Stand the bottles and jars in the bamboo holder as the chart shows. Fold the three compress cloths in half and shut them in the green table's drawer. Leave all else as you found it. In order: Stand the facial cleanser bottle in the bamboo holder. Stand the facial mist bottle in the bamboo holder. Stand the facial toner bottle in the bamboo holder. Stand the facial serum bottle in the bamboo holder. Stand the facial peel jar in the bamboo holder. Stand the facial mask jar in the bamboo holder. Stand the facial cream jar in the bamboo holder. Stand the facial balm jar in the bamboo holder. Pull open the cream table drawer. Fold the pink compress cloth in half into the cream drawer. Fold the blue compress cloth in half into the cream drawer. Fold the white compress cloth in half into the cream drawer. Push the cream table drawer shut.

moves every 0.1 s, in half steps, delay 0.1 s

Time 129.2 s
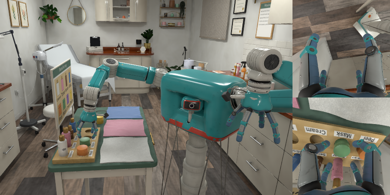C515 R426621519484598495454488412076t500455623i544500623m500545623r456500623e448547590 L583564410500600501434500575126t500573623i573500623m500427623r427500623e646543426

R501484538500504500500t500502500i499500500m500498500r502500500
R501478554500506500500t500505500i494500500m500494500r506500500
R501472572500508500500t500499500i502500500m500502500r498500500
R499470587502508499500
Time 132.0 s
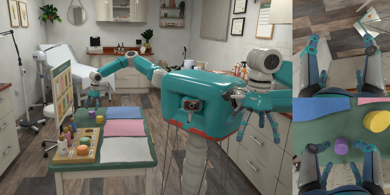C515 R410623626486599501427490433072t500458623i542500623m500543623r458500623e477543658 L583564410500600501434500575126t500573623i573500623m500427623r427500623e646543426

hold
hold
hold
R498516501
R493538501
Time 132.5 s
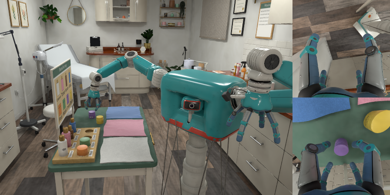C515 R410623626486599501426490433072t500458623i542500623m500543623r458500623e477543658 L584564410500600501434500575126t500573623i573500623m500427623r427500623e646543426

R490548501
R493544501
R498524501
R501506502
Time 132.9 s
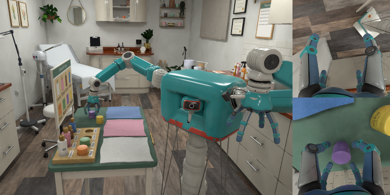C515 R409633626486599501426490433072t500458623i542500623m500543623r458500623e472544654 L583564410500600501434500575126t500573623i573500623m500427623r427500623e646543426

hold
R500498500
Rt500504500i496500500m500496500r504500500
Rt500505500i495500500m500495500r505500500
Rt500505500m500495500
Rt500505500i495500500m500495500r505500500
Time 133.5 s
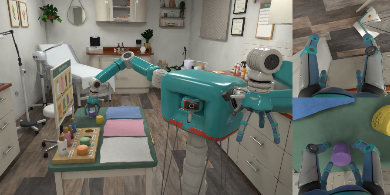C515 R409633626486599501426490433065t500461623i539500623m500540623r461500623e472544654 L584564410500600501434500575126t500573623i573500623m500427623r427500623e646543426

Rt500505500i495500500m500495500r505500500
Rt500505500m500495500r505500500
Rt500505500i496500500m500495500r505500500
Rt500505500i495500500m500495500r505500500
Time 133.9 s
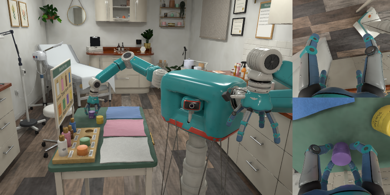C515 R409633626486599501426490433055t500467623i534500623m500535623r466500623e472544654 L583564410500600501434500575126t500573623i573500623m500427623r427500623e646543426

Rt500505500m500495500r505500500
Rt500505500i496500500m500495500r505500500
Rt500505500i496500500m500495500r505500500
Rt500501500i496500500m500494500r505500500
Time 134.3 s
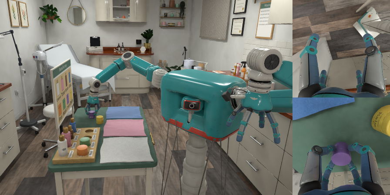C515 R409633626486599501426490433043t500473624i529500623m500529624r471500623e472544654 L584564410500600501434500575126t500573623i573500623m500427623r427500623e646543426

Ri496500500m500499499r499500500
Rt500504499i498500500m500495499r503500499
Rt500509497i492500497m500489496r510500497
Rt500513495i486500495m500483494r517500494
Rt500514495i484500494m500481493r518500493
hold
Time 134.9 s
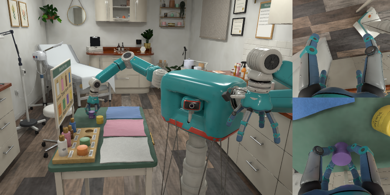C515 R409633626486599501426490433041t500474623i527500623m500528623r473500623e472544654 L583564410500600501434500575126t500573623i573500623m500427623r427500623e646543426

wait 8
Rt500511496i487500495m500485494r514500495
Rt500509496i490500496m500487495r511500496
Ri489500496m500486495r512500496
Rt500511496i487500495m500484494r514500495
Rt500512496i485500495m500483494r516500494
Rt500513495i485500494m500482493
hold
R501496502
R501488502r517500493
R503476500
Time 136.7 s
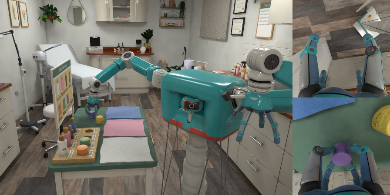C515 R409633626486599501426490433041t500474623i527500622m500528623r473500623e472544654 L583564410500600501434500575126t500573623i573500623m500427623r427500623e646543426

R502462496
R504452489500498500500
R507450471500496500500
R510454450500496500500
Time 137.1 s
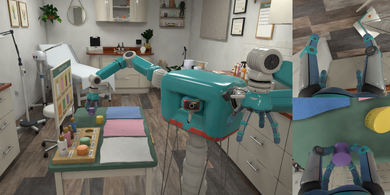C515 R409625624486599501427490433041t500474623i527500622m500528623r473500623e474543656 L583564410500600501434500575126t500573623i573500623m500427623r427500623e646543426

R512464430500494500500
R513474419500492500500
R515482415500492500500
R516488413500492500500
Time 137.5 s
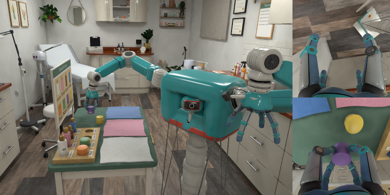C515 R411619609486599500430490429041t500474623i527500622m500528623r473500623e472542654 L583564410500600501434500575126t500573623i573500623m500427623r427500623e646543426

R518494412500492500500
R520498412500494500500
R520500412500494500500
R519500414499492498500e465496449
